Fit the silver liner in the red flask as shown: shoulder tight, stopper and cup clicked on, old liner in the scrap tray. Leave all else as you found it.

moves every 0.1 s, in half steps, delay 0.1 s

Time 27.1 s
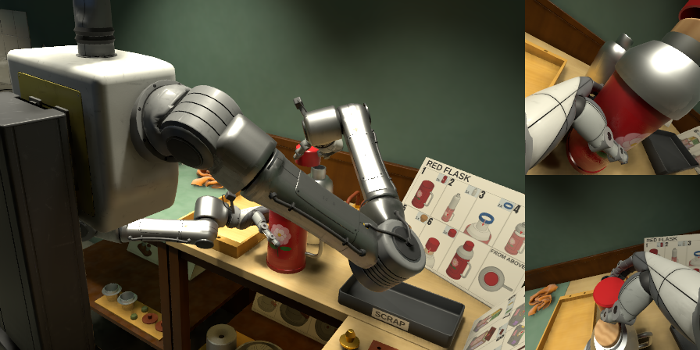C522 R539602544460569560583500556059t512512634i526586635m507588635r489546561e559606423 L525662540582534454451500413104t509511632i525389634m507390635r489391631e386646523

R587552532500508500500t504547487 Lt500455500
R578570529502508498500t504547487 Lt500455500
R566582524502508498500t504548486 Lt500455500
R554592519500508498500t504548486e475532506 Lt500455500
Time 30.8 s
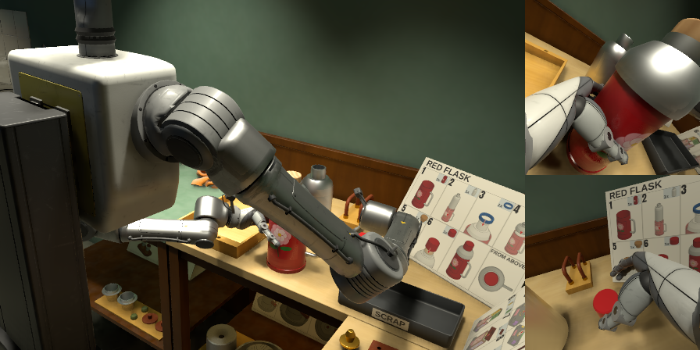C522 R585661552471572564591499542087t510500634i526602635m507603636r489544569e551615427 L525662540582534454451500413104t509512632i525389634m507390635r489391632e386646523

R455396468485494493500 Lt498458501
R455398468485492493500 Lt498458501i498537503
R455398468483492492500 Lt498459501i498536503
R455398468483492492500e533450491 Lt498459501
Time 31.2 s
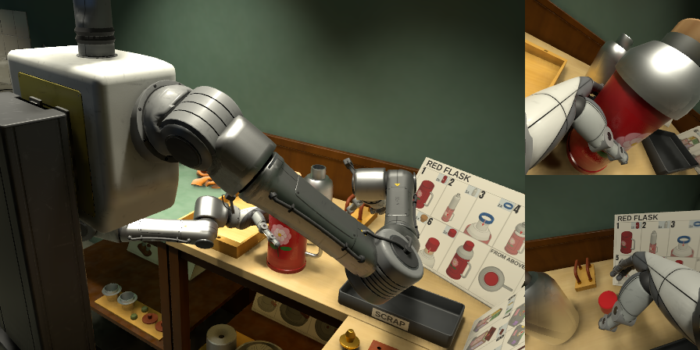C522 R576641544473579554589499545086t510500634i526602635m507602635r489544571e556609419 L525662540582534454451500413104t509512632i525389634m507389635r489390631e386646523

R451398469483492492500 Lt498459501
R444402473483492492500 Lt498459501i498537503
R436406476483492492500 Lt498459501r501509501
R423416481481492492500 Lt498459501
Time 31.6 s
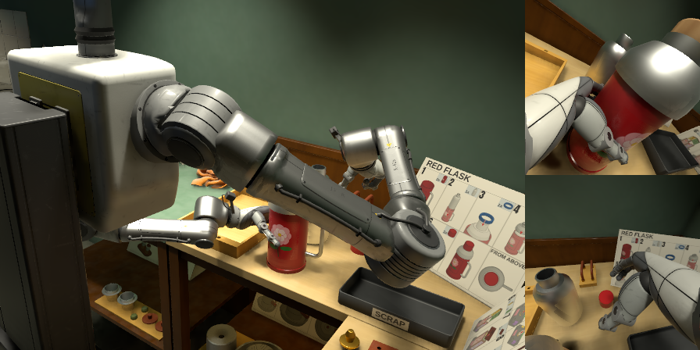C522 R567622538477587544587499549086t510500634i526602635m507602635r489544571e563599417 L525662540582534454451500413104t509512632i525389634m507389635r489390631e386646523

R411426486481492490500e521460550 Lt498459501
R400438493481492490500e516470570 Lt498459501
R394452500481492490500e510474585 Lt498459501m498520500
R395468506481492490500e503480595 Lt498459501
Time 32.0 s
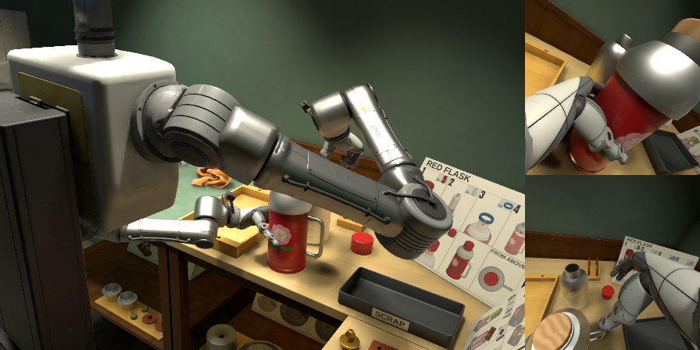C522 R549608534481593533585499552086t510500634i526602635m507602635r489544571e568590425 L525662540582534454451500413104t509511632i525389634m507389635r490390631e386646523

R403480511483492492500e495482596 Lt498460501
R417490510486494495500e496476582 Lt498460501
R431494510490494495500e500466566 Lt498460501r500510502
R453496506492496495500e502466548 Lt498460501
